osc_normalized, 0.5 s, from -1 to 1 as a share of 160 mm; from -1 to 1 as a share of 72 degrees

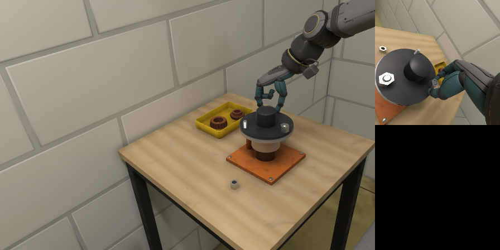R 471 -7 126, -2 0 -100, 92 38 -2, 14, tips 12 21 104, 13 58 106, 6 37 59. Base. Camera 67 561 504, 69 -52 -51, -65 -75 -12

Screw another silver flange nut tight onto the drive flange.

[0.015, 0.011, 0.004, 0.004, -0.005, 0.753, 0.75, 0.007, 0.024, 0.000, 0.000, -0.029, 0.000, 0.000, 0.000, 0.000, 0.000, 0.000, 0.000]
